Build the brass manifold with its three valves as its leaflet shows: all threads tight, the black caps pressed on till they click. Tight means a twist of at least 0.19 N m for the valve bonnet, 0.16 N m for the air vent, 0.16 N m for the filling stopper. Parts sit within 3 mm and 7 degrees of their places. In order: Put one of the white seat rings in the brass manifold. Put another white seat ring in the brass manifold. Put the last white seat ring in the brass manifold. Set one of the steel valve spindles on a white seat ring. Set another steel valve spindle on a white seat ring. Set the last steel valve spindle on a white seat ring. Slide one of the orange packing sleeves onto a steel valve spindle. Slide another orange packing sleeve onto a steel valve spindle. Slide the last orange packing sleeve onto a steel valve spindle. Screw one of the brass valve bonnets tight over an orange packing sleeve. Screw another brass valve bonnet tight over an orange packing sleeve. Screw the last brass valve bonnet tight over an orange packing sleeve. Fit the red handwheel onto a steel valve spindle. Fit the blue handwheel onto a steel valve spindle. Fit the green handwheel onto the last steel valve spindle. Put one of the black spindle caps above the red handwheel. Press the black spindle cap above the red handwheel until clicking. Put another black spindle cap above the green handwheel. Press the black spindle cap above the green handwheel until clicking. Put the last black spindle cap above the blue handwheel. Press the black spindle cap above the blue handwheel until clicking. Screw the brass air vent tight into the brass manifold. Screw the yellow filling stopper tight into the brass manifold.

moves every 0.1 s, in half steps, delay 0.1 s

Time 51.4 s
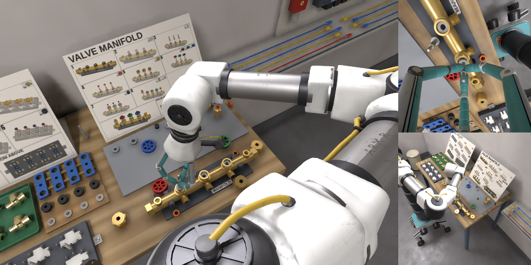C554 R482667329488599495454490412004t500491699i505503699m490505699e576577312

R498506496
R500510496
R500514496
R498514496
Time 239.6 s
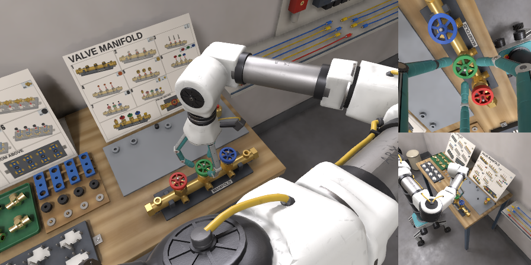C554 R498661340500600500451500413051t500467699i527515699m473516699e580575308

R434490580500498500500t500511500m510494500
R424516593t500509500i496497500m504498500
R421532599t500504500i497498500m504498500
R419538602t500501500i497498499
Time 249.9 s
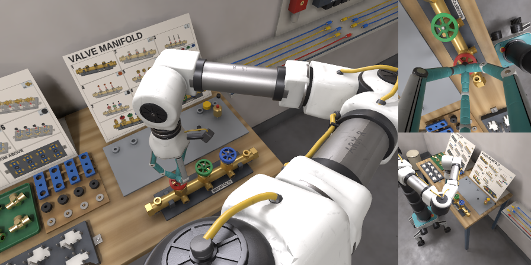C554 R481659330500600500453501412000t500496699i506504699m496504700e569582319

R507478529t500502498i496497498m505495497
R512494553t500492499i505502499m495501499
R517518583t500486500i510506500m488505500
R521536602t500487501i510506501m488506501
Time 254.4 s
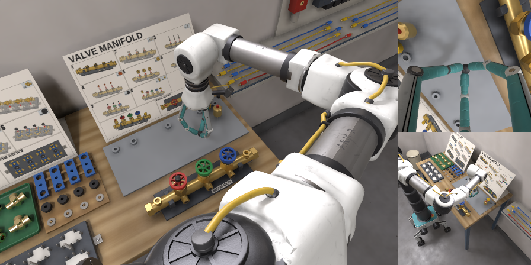C554 R496671372500600501453501412010t500490699i511507699m491506699e566585321

R509428380
R507428382
R507432384
R507444399
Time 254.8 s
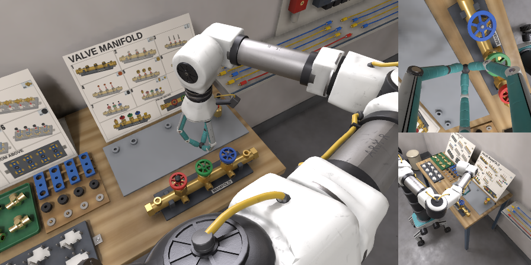C554 R497660353500600501453501412010t500490699i511507699m491506699e575578313

R505462415
R502488441
R500510464
R500514482
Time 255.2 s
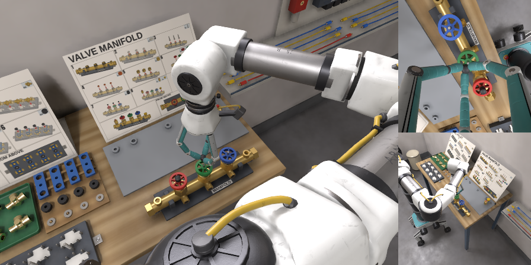C554 R498655341500600501453501411010t500490699i511507699m491506699e580573308

R499510490498500500500
hold
hold
hold
R500498498i485492494m514493494
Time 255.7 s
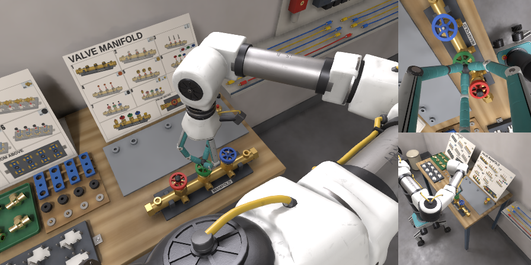C554 R498657339500600500453500412010t500490699i511507699m491506699e580574307

hold
R500502500
R498508502
R498514502
R498516502
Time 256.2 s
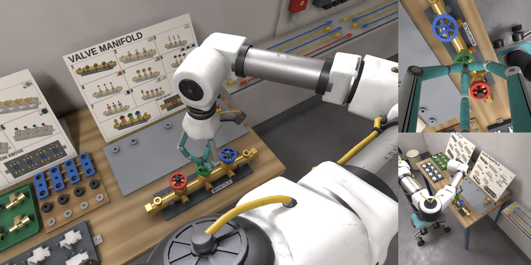C554 R499658340500600500453500412010t500490699i511507699m491506699e580574307

R500516500
R500518498
R500514496
R498510496
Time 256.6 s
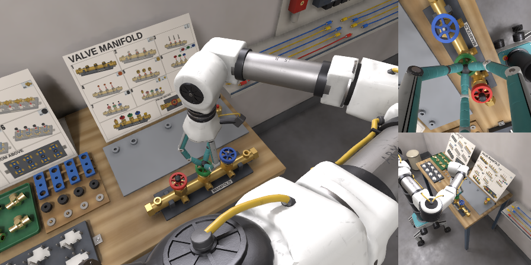C554 R499661340500600500453500412010t500490699i511507699m491506699e580575308

hold
hold
hold
R498498496500502500500t500507498i489494496m511495496
R498498496500504500500t500502499i496498499m504498499
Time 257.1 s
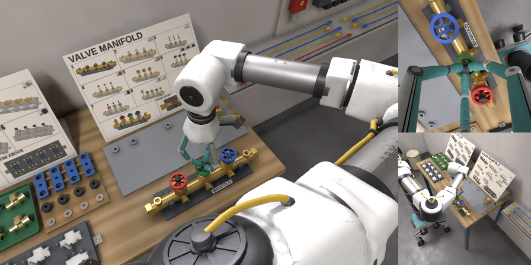C554 R499662340500600500453500412010t500490699i511507699m491506699e580575308

Rt500499500i501500500m499500500
Rt500499500i501501500m499501500
R500498498t500499500i501501500m498501500
R500496498t500498500i502501500m498501500
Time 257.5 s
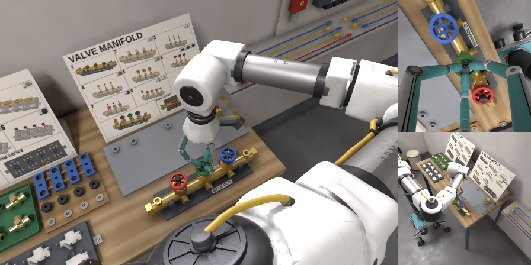C554 R499662340500600500452500412013t500489699i513508699m489507700e580575308

R500484496500498500500t500493500i505503500m495503500
R499474494502496500500t500502500i498498500m503498500
R499474494i496497500
R499484494t500504500i496497500
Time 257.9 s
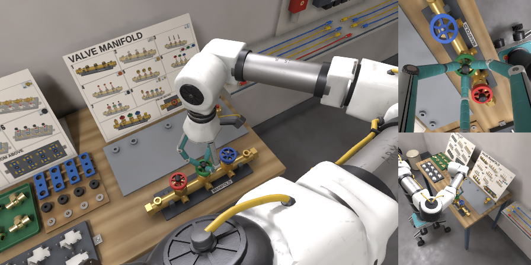C554 R499660340500600500453500412020t500484699i516509700m487508700e580575307

Rt500504500i496498500m505497500
Rt500504500i496498500m505497500
Rt500504500i496498500m505497500
Rt500504500i496497500m504497500
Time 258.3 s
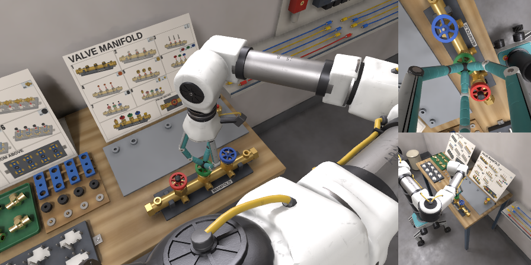C554 R499659340500600501453501412005t500492699i510505700m494504700e580574307

Rt500504500i496498500
Rt500504500i495497500
Rt500503499i496498499m505497498
Rt500506498i493496497m508495497
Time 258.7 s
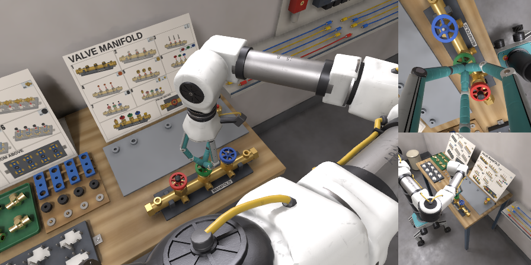C554 R499659340500600501453500412000t500494700i506504700m495503701e580574307

hold
hold
R498506498
R498512498
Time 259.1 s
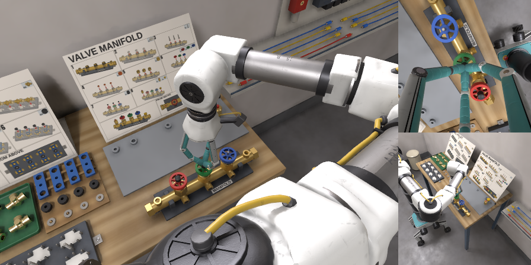C554 R499659340500600501453500412000t500495700i506503700m496503701e580574307

R500518498
R502522498m507495497
R502522498m508495497
Rt500508497i490495496m511493496
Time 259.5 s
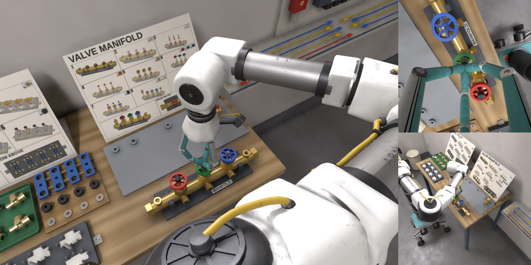C554 R498659340500600501453501411000t500495700i506503699m497503699e580574307

hold
hold
R502506498
R502494500
R502480504
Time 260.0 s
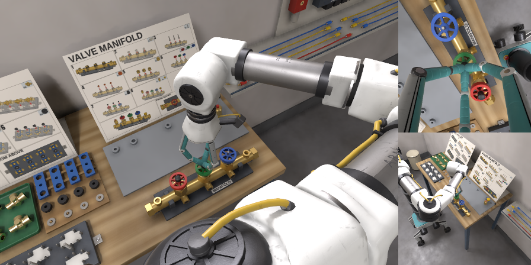C554 R498659340500600501453501412000t500494700i506503699m497502699e580574307

R504468514
R506472540500502500500t500503498i495498498m505496497
R510484569t500493500i504503500m495502499e491496513
R516502603500504500500t500487500i510506500m488506499
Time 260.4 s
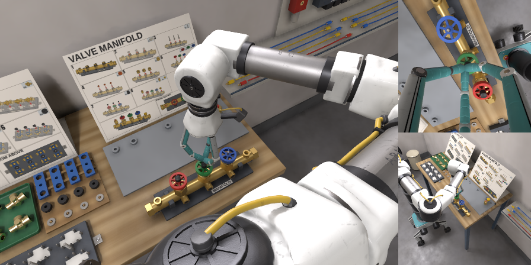C554 R499656342500600500453500412000t500495699i506503699m496503700e580574307

R518514627t500488500i510507500m488507500
R521522636500504500500t500493500
R522524640500504500500
R522524642502504500500
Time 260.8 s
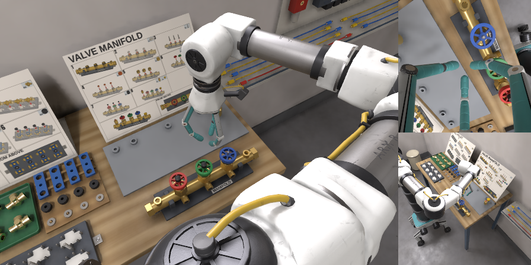C554 R502658361500600499452499413024t500481699i516509699m484509699e576576312

R522524642502504500500
R524524642504504500500
R524524642504506500500
R524524642
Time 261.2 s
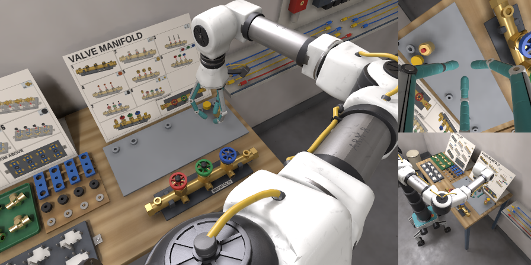C554 R506662384499600499450499414025t500481699i516510699m483510699e568581320

R524524642502504498500
R522526642502504498500
R522528640504504498500
R518544625504504500500
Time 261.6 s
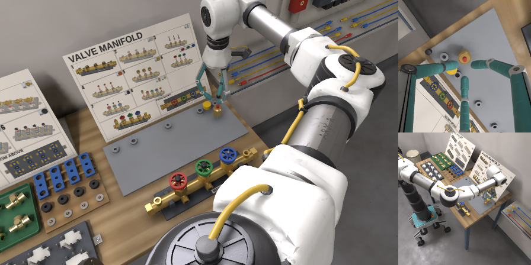C554 R510667407499600499447498415025t500481699i516510699m483510699e554585330

R515560601
R511566563504502498500
R506558532
R503538510
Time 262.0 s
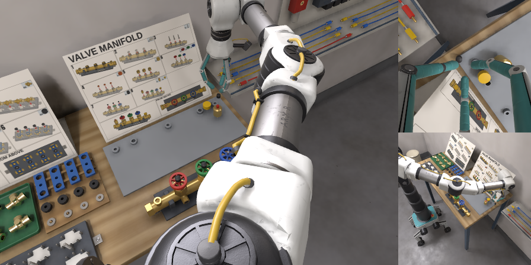C554 R513675426499600499446498416025t500481699i516510699m483510699e534587340

hold
hold
hold
hold
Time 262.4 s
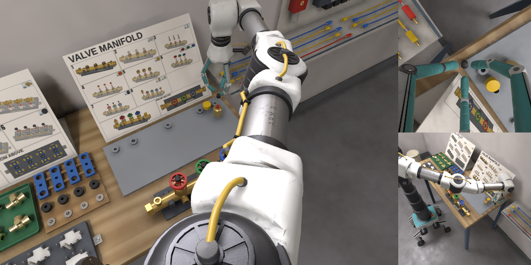C554 R513681427500600500446500416025t500481699i516510699m483510699e530589341

hold
hold
hold
R497494494
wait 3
R497510494
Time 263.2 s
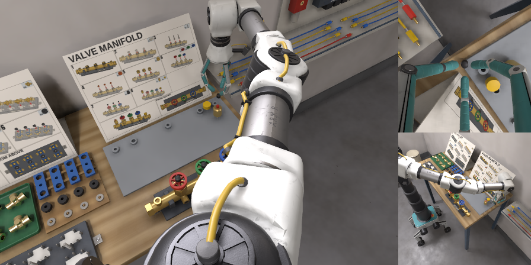C554 R513681427500600500446500416025t500481699i516510699m483510699e531589340

R497522494
R497534492
R497534494t500502500i499499500m502499500
R499524494t500504500i497497500m504497500
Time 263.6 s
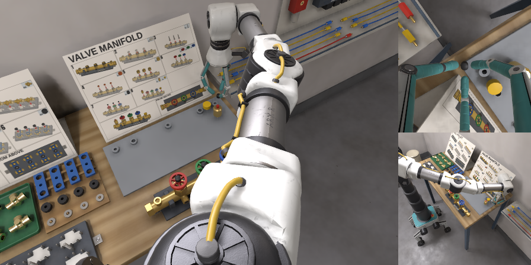C554 R513684427500600500446500416025t500481699i516510699m483510699e529590341

R499512494t500504500
Rt500504500i496498500m504497500
Rt500504500i496498500m504498500
Rt500504500i496498500m504498500
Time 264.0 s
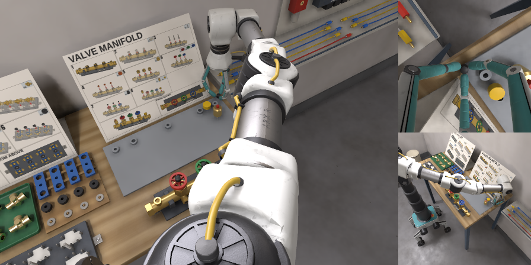C554 R513687427500600500446500416015t500486699i512507699m488506699e527592341

Rt500501500i496498500m501500500
Rt500503499i496498499m505497498
Rt500507497i491495496m510494496
Rt500511496i487492494m515491494
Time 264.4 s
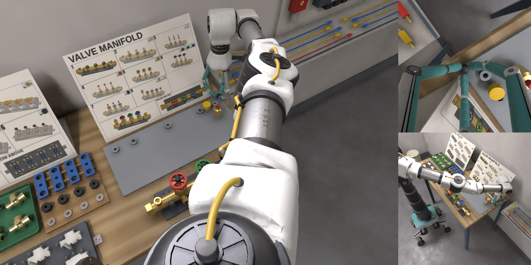C554 R513687427500600500446500416012t500488699i511506700m489506700e528592341

Rm514492494
hold
hold
R497480494i487493495
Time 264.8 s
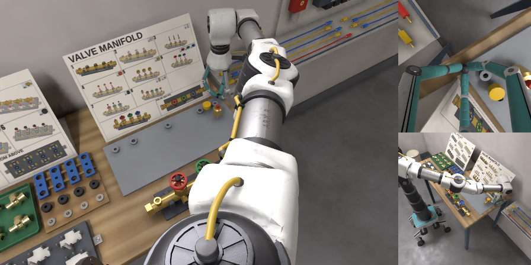C554 R513687427500600500446500416010t500489699i510506699m490506699e527592341

R499462490
R499434476
R501416454
R504414423
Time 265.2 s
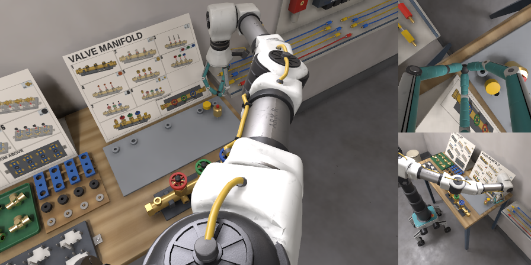C554 R513682426500600500446501416010t500489699i510506699m490506699e531590340

R504422395
R504438373
R503448361
R502454359
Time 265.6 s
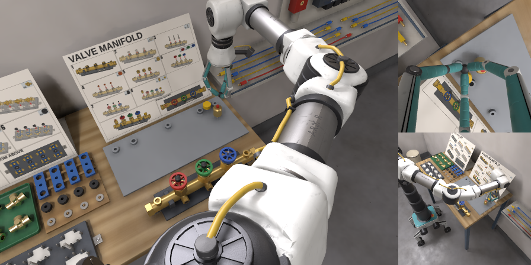C554 R514670411501600501446502416010t500489699i510506699m490506699e552586331

R502456357
R502456357
R502458357
R502458357
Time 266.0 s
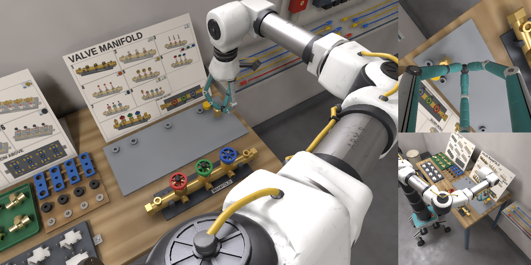C554 R514663389501600502446502416010t500489699i510506699m490506699e568581320

R502458359
R503458361
R501458363
R502466375
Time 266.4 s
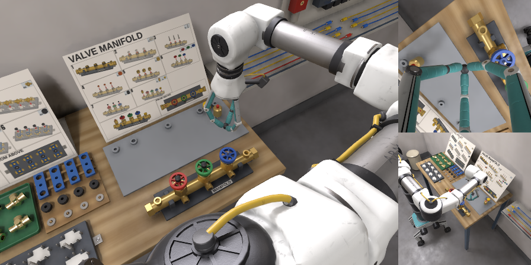C554 R515657367501600501446502416010t500489699i510506699m490506699e580574308

R500480393
R500500424
R499518454
R499520476t500509497i487494494m513491494
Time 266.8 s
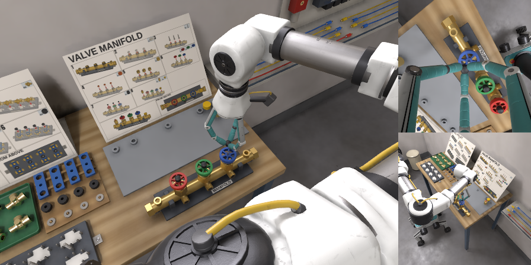C554 R515654351500600501446501416010t500489699i510506699m490506699e586567299

hold
hold
hold
hold
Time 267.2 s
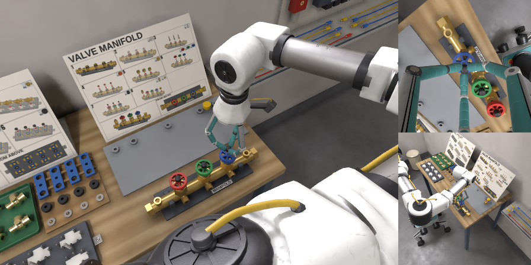C554 R516657349500600500446500416010t500489699i509506698m490505699e586567298

hold
hold
Ri489492496m515494494
R498498500
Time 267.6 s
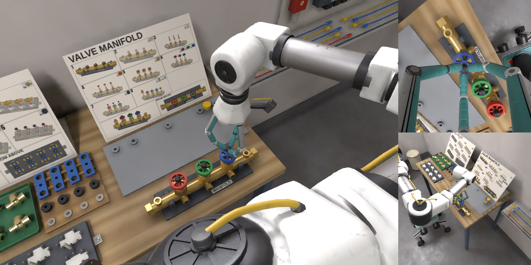C554 R516657349500600500446500416010t500489699i509507698m489504699e586567298

hold
hold
R498498498
hold
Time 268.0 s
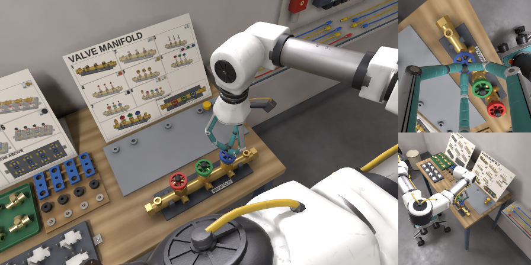C554 R516657349500600500446500416010t500489699i510507699m490505699e586567299

Ri488491495m514494495
hold
R498502498496500502500
R498508500491500505500
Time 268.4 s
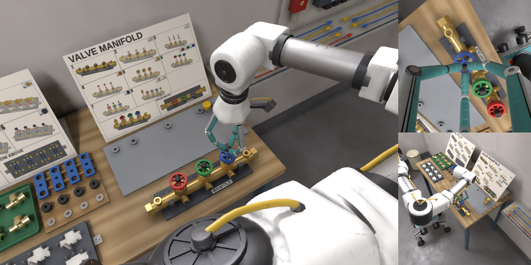C554 R515657349500600500446500416010t500489699i511505699m491506699e586567299

R500514502489500505500i486493495m512492495
R500516502
R500516500
R498516498
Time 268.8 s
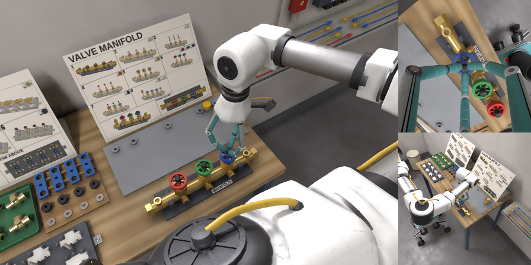C554 R515660350498600495446494416010t500489699i511506699m491506699e586568300

R498514496
hold
hold
Ri486493494m511491495
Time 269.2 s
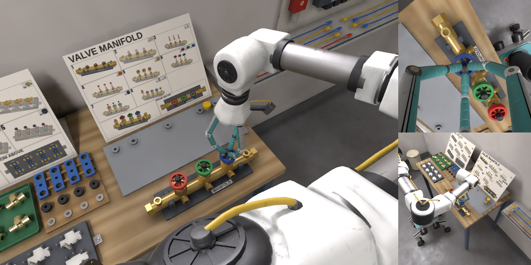C554 R515662350498600495446494416010t500489699i511506699m491506699e585569300

hold
hold
R500498498500502500500t500505499i493496498m506496498
R500498498500504500500t500501500i501500500m501501500
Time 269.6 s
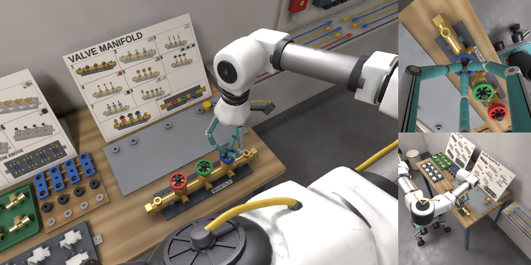C554 R515662350498600495446494416010t500488699i510506699m490505699e585569300

Rt500499500m500501500
Rt500498500i501501500m499501500
Rt500498500i501501500m498501500
R498496496t500497500i502501500m498501500
R497484494506498497500t500495500i505503500m495503500
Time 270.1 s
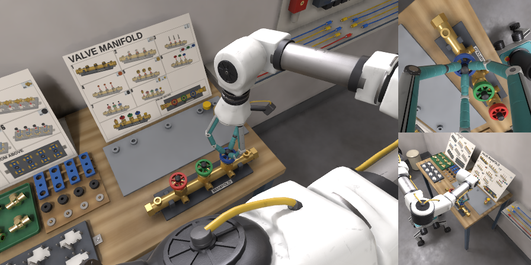C554 R515662350497600495444494417015t500486699i512507699m489507699e585569300

R497472492511496495500t500502500i498499500m502498500
R497474492511496495500m504497500
Rm504497500
Rt500504500i496498500m504497500
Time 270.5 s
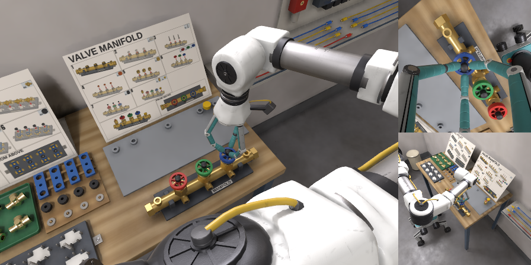C554 R515659349499600499446499416015t500486699i513507699m489507699e586568299

Rt500504500i496498500m504498500
R498498498t500504500m504498500
Rt500504500i496498500m504498500
Rt500504500i496498500m504498500
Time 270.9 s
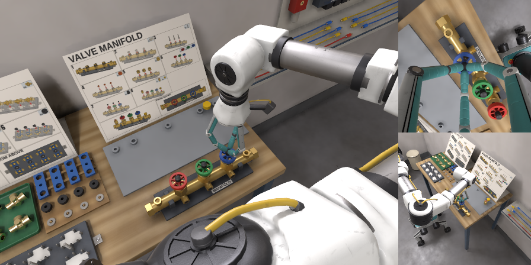C554 R516659349500600500446500416004t500491699i508505699m494504699e586567299

Rt500504500m503498500
Rt500505500i496498500
Rt500504498i495497498m506497497
Rt500505498i493496497m508495497
Rt500505498
R498500496
